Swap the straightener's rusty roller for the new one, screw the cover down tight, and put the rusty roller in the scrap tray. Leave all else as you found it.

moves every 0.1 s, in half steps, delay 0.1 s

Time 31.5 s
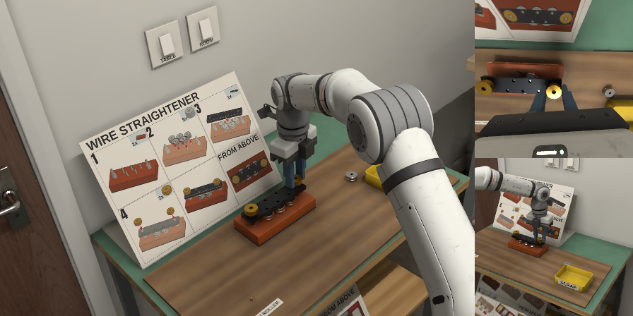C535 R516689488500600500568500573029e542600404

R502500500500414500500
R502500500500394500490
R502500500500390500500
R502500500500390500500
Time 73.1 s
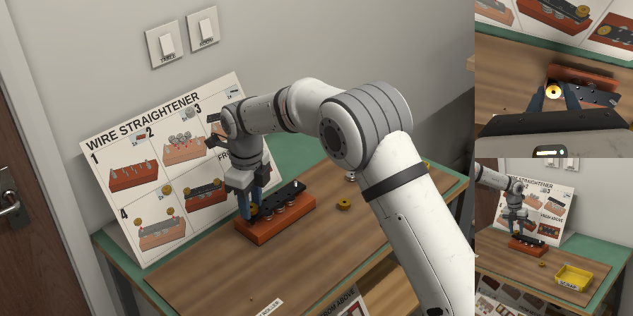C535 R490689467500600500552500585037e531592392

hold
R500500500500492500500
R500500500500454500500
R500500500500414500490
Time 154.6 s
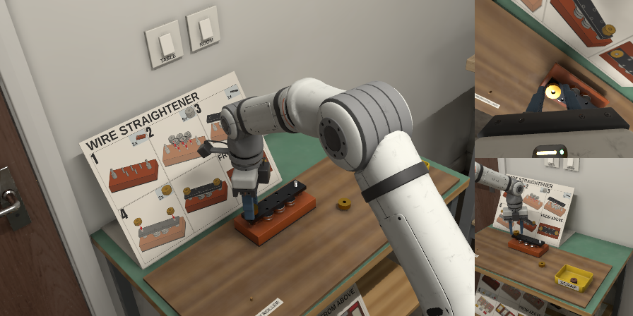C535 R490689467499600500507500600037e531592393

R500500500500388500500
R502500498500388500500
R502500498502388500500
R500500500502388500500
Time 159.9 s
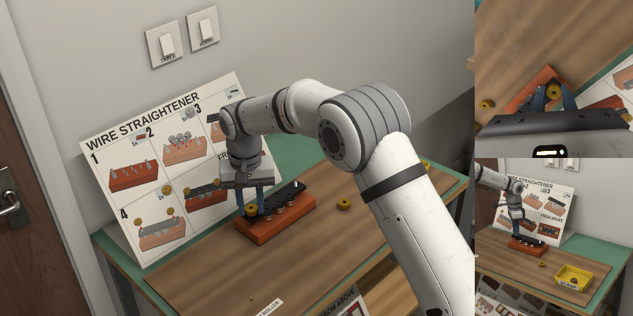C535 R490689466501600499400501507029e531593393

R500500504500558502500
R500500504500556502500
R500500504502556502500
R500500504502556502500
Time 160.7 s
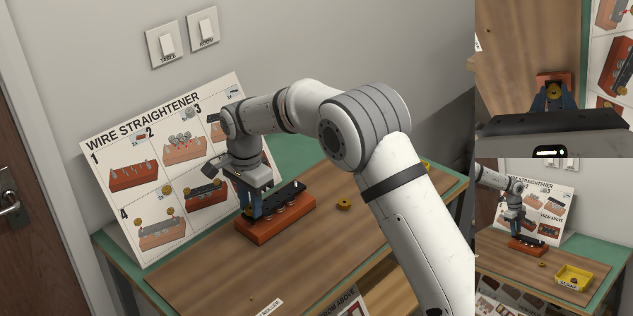C535 R490689466500600499439501579029e531593393

R502500502500556500500
R502500502502558500500
R502500502502558500500
R500500502500556500500
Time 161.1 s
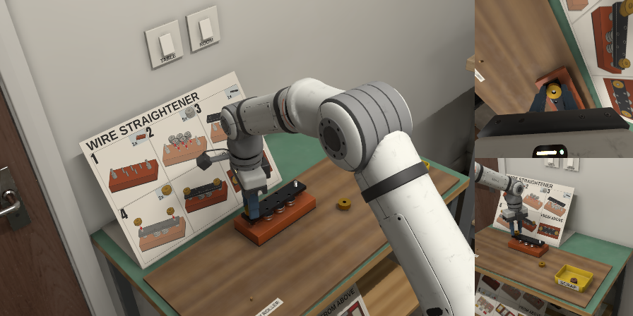C535 R490689467499600500476500597029e531592393

R500500502500542500500
R500500502500528500500
R500500502500520500500
R500500502500520500500
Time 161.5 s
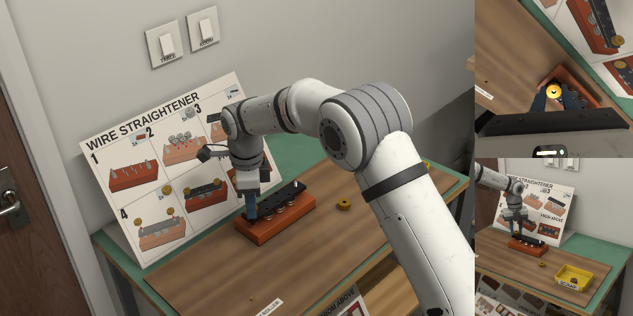C535 R490689467500600500502500600028e531592393

R498500502500522500500
R500500500500494500500
hold
hold
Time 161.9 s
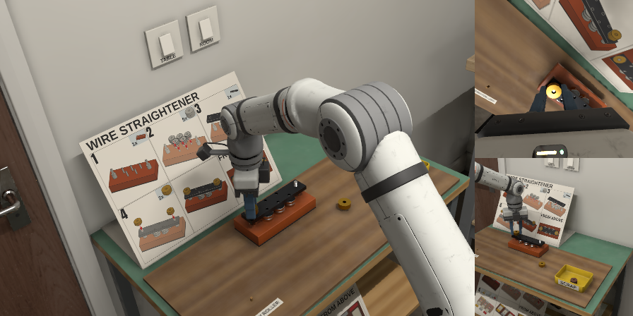C535 R490689466500600499507501600028e531592393

hold
R500500500500496500500
R500500500500502500500
R500500500500514500500
R500500500502526500500
R500500500502532500500
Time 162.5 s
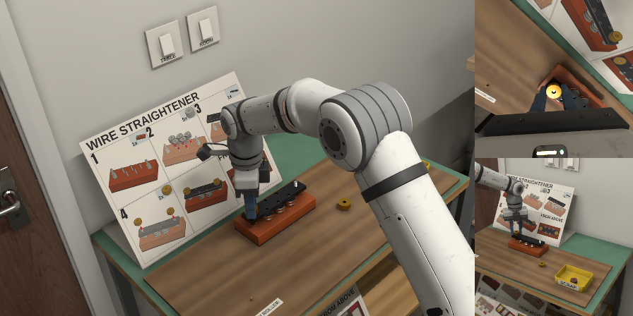C535 R490689466500600500509501600028e531592393

R500500500500532500500
R502500500500532500500
R502500500500526500500
hold
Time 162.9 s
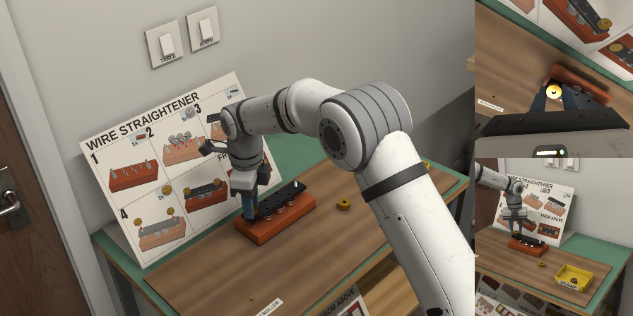C535 R490689466500600500529500596029e531592392

R500500500500506500500
hold
hold
R500500502500502500517
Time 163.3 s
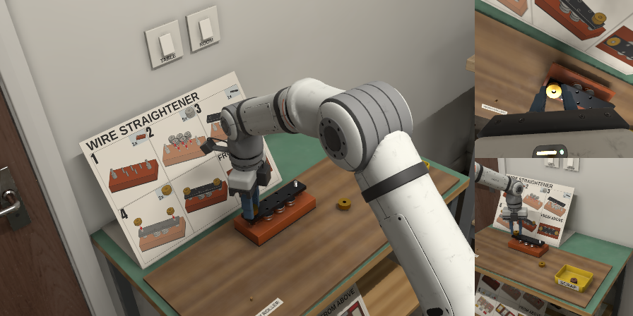C535 R490689466500600500534500594029e531592392

hold
hold
R500500500
hold
hold
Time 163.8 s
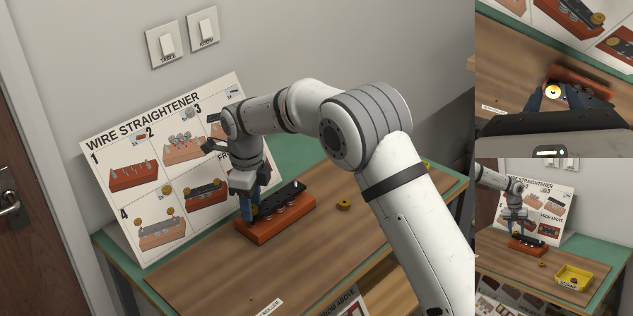C535 R490690467500600500535500594046e531592393

R500490500
R502472500
R517464504500480500500
R539472510500446500500
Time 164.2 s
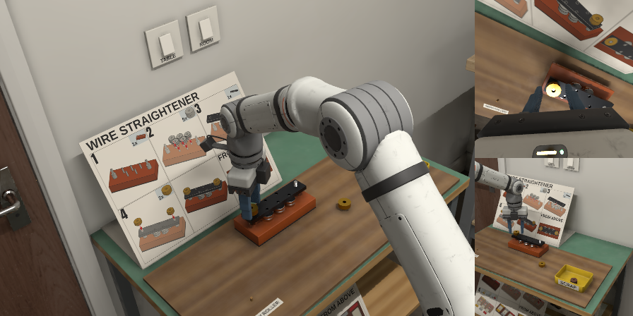C535 R490687467500600500535500594046e532591392

R558486516500418500500
R570496521500402500500
R575498523500396500500
R577500522500394498500
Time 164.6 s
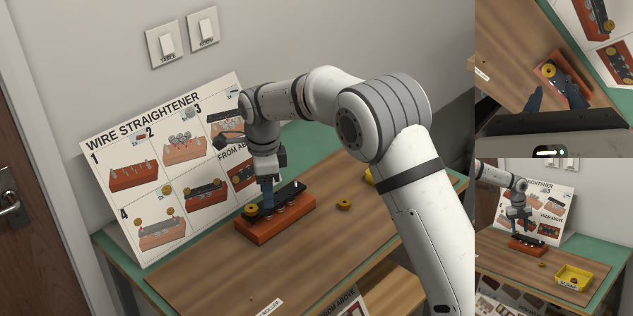C535 R501683470500600500483500599046e537589392

R574500521502394498500
R574500521502394500500
R577498522500394500500
R577500522500394498500
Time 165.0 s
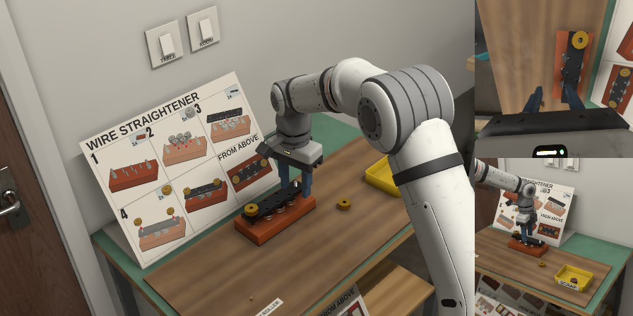C535 R517683474500600500419499558046e545587393

R574500521500394498500
R574500521500394498500
R568504519500398500500
R556514516500404500500
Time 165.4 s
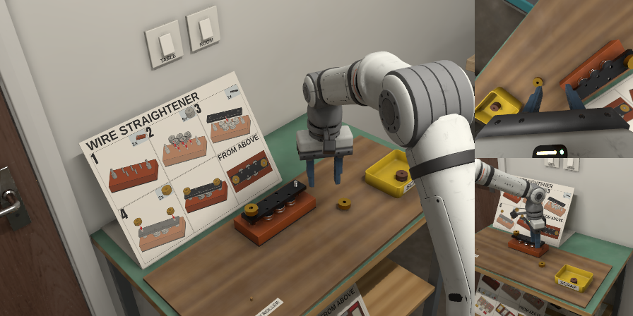C535 R533683479500600500401500485046e552588396

R541528512502428498500
R529548509502464498500
R517556506
R506550503
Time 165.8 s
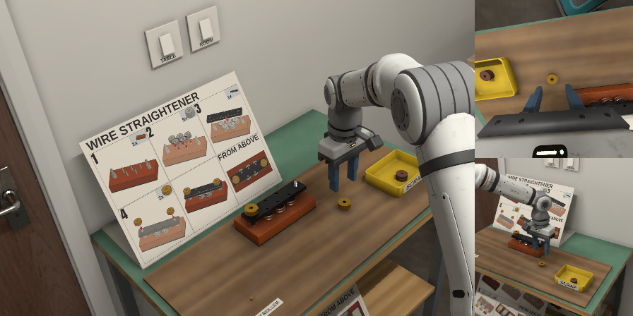C535 R542689482500600500421500438046e556590399

R502534500
R500514498
hold
hold
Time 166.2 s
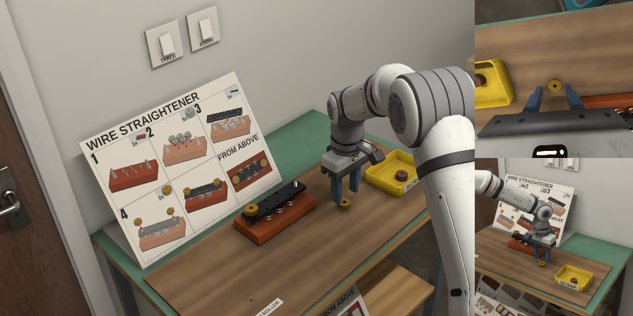C535 R543697482500600500421500438046e556593402

hold
R500500500
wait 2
R500514500
R498528500
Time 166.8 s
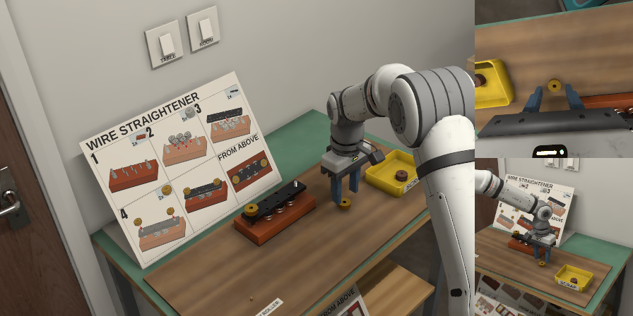C535 R543697482500600500421500438046e556593402

R498534500
R498530500
R500518498
hold
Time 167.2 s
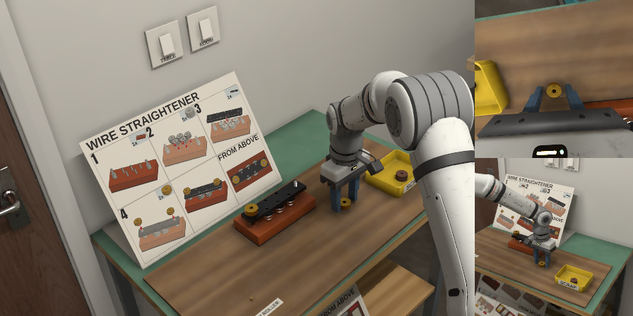C535 R543704482500600500421500438046e555595404

hold
R500498500500500500476
hold
R500500500
hold
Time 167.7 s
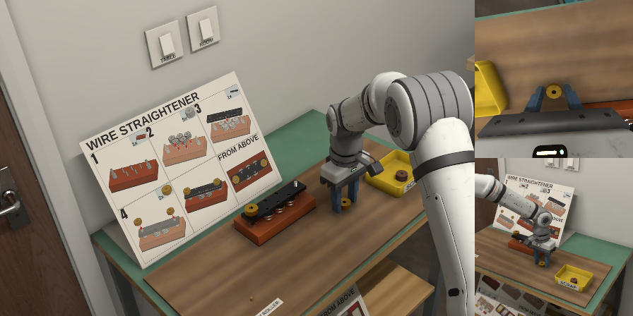C535 R543704482500600500421500438038e555596404

hold
hold
hold
R500500500500500500490
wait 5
R500484500
R500464500
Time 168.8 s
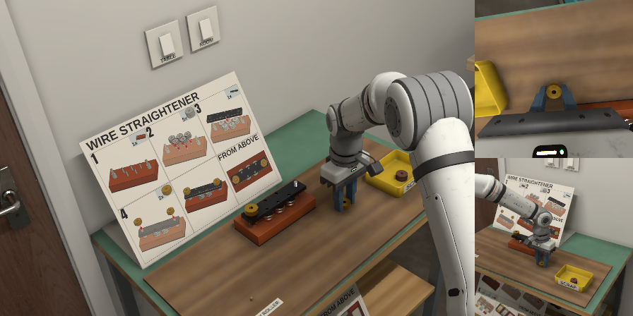C535 R543704482500600500421500438029e555596404

R500436500
R498420500500496500500
R488420503500480500500
R477436506500460500500
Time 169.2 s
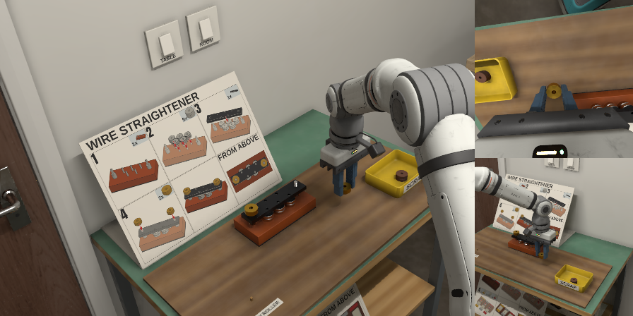C535 R543690482500600500423500436029e556591400

R471462507500434500500
R469480507500414500500
R467492507500404500500
R463496508500402500500
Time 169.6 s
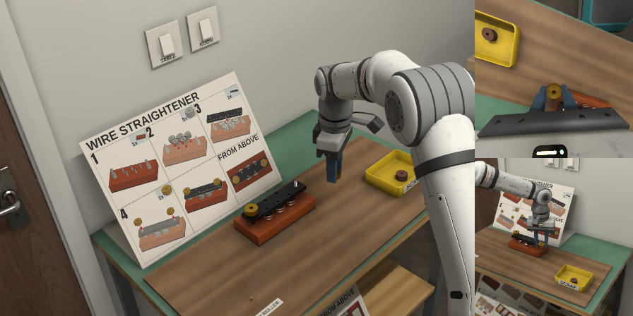C535 R536682484500600500465500406029e553590398

R461498510500402500500
R459500510500402500500
R459500510502402500500
R459500510502402500500
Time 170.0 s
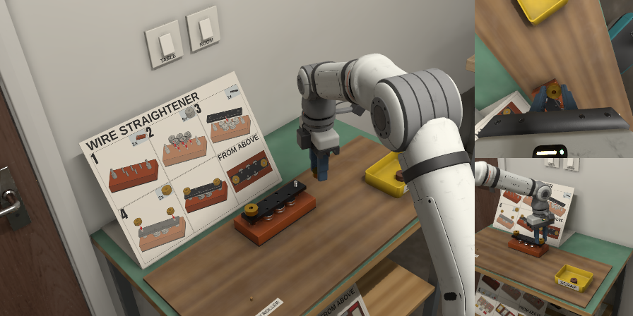C535 R528682486500600500536500407029e549593400

R461500508500402500500
R461500510500402500500
R465500508500410500500
R469502507502424500500
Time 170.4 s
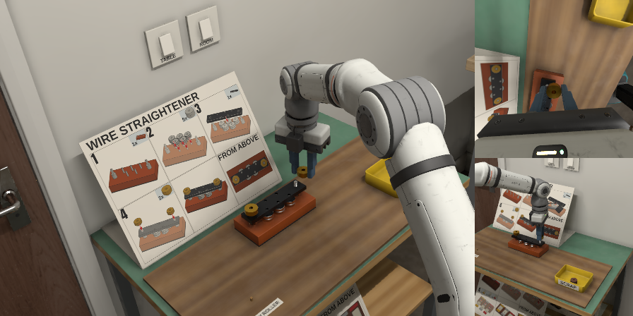C535 R519683488500600500588500453029e545596402

R480510504502454500500
R492518501500482500500
R500514500
R500506500
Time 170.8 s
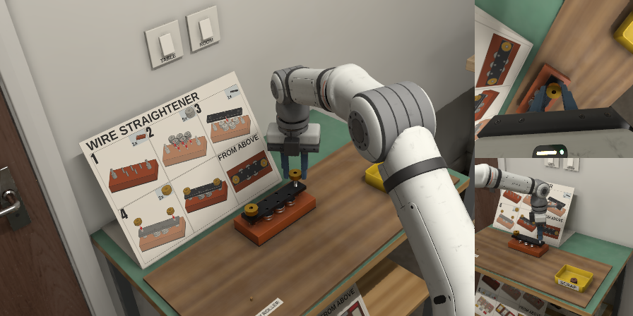C535 R516685488500600500598500480029e543598403

hold
hold
R500498500500498500500
hold
hold
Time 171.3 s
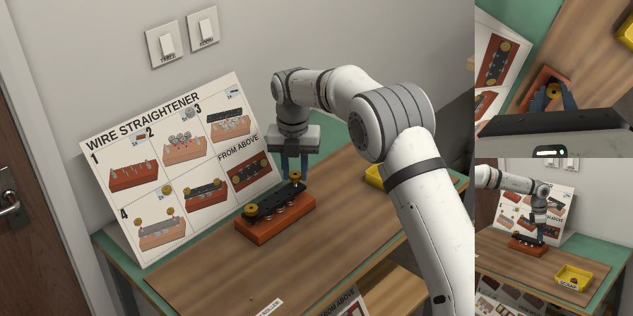C535 R516686488500600500598500480029e543599404

hold
R502500500
R502504500
R500508500
R500508500
R500508500
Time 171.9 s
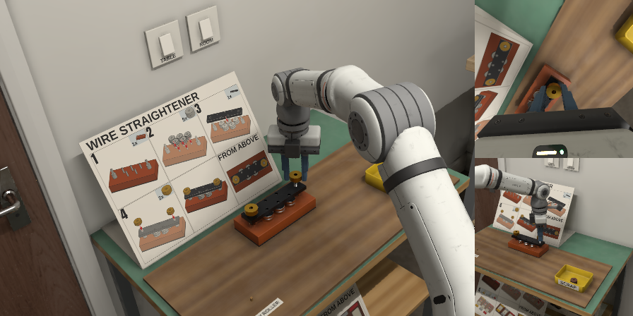C535 R516686488500600500598500481029e543599404

R500508500
R500506500
hold
hold
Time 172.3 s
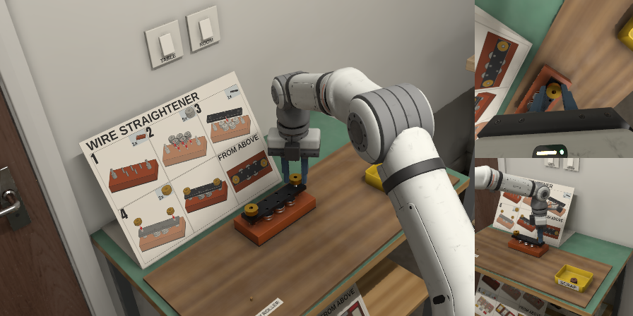C535 R516688488500600500598500481029e543600404

R500500500500546500500
R500500500500590500500
R500500500500608500500
R500500500500608500500
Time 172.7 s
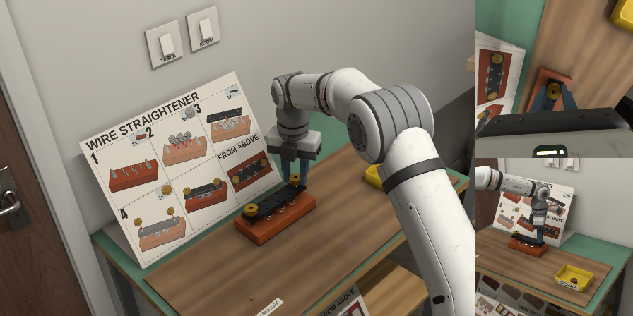C535 R516688488500600500587500451029e543600404

R500500500500610500500
R500498500500610502500
R500498500500610502500
R500498500500610500500
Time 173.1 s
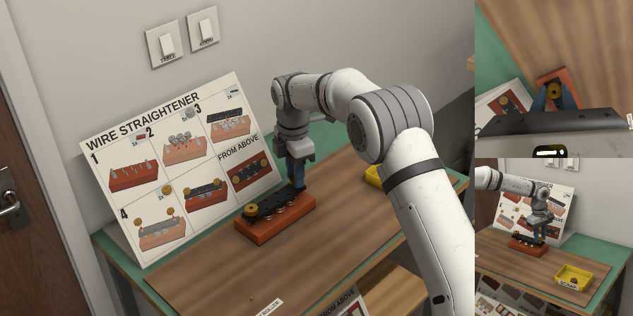C535 R516688488500600500525500403029e543600404

R500498500500610500500
R500500500500610502500
R500500500500610502500
R500500500500610500500
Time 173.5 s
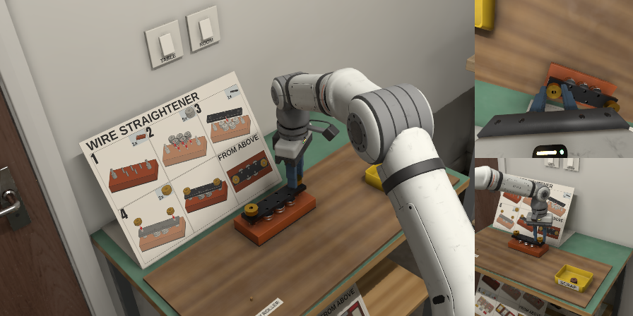C535 R516688488500600500448500415029e543600404

R500500500500610500500
R500500500500610502500
R500500500500610502500
R500500500500610502500
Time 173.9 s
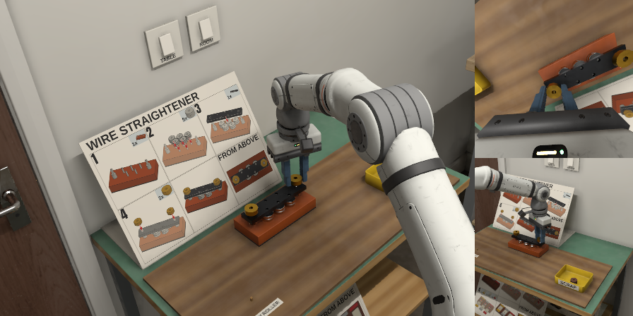C535 R516688488500600500402500479029e543600404

R500500500500610502500
R500500500500610502500
R500500500500610502500
R500500500500610502500
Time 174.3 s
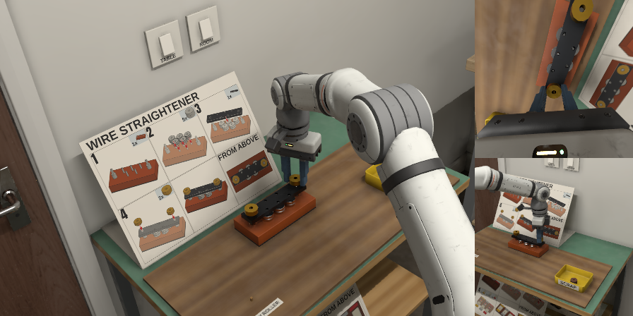C535 R516688488501600500417501556029e542600404

R500500500500610502500
R500500500500610502500
R500500500500610502500
R500500500500610502500
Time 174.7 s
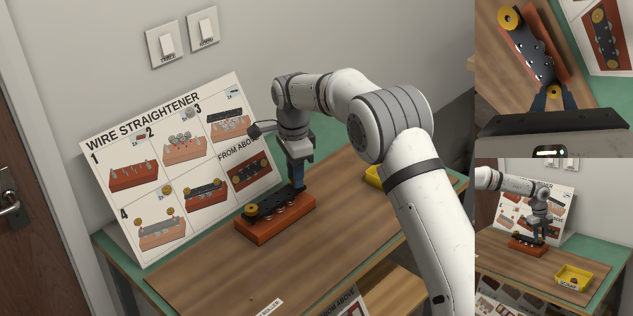C535 R516688488500600500483500599029e543600405

R500500500500610502500
R500500500500604500510
R500500500500566500508
R500500500500524500500
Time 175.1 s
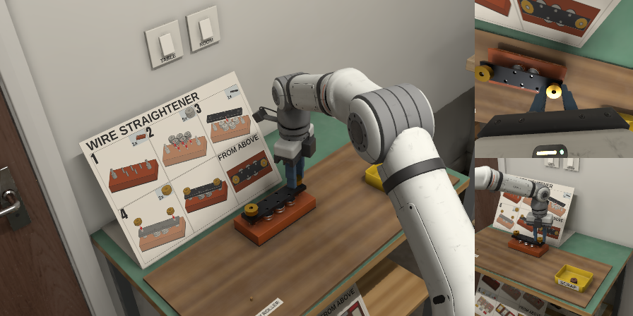C535 R516689488500600500558500581029e543600404

hold
R500500500500492500500
R500500500500454500500
R500500500500414500500
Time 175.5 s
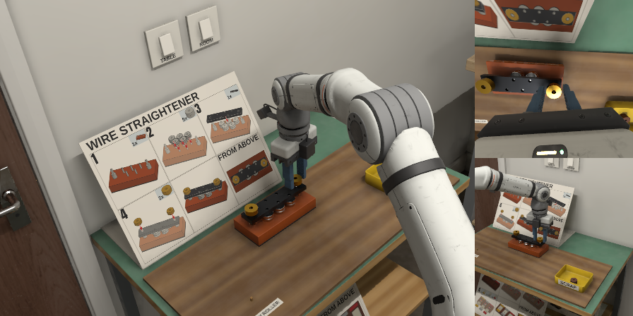C535 R516689488500600500565500576037e543600404

R500498500500394500500
R500498500502392500500
R502500500502390500500
R502500500500390500500
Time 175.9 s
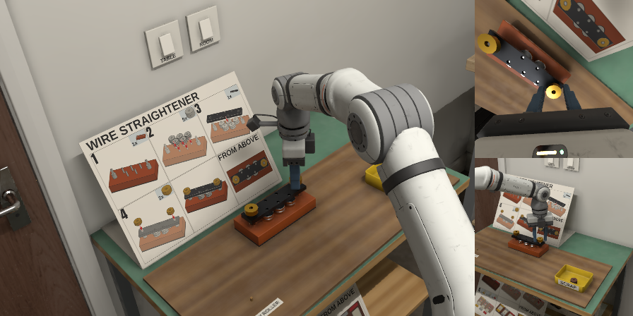C535 R516688488500600500501500600037e543600404

R500498500500390498500
R500498500500390500500
R500500498500390500500
R500500500500390500500
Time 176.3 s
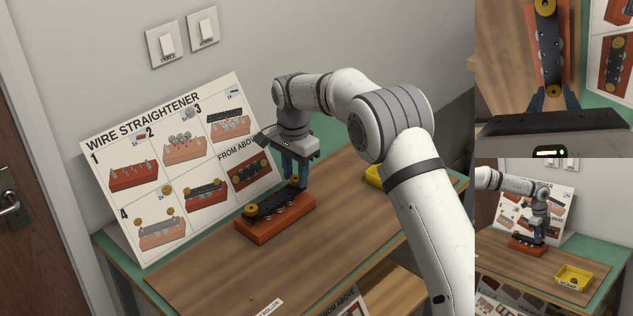C535 R516688488500600500428500570037e543600404

R500500500500390500500
R500498500500390500500
R502500500502390498500
R500500500502390498500
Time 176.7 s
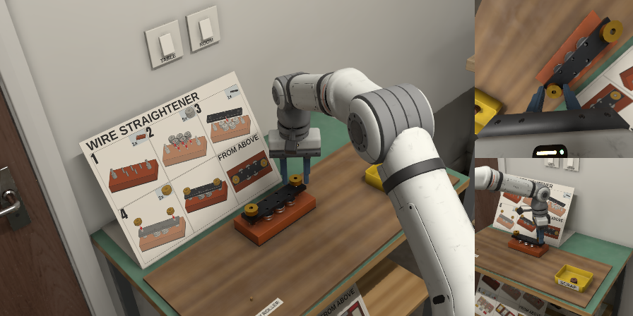C535 R516688488500600500400499497037e543600404

R500498500500390500500
R500498500500392500500
R500500500500392500500
R500500500500390500500
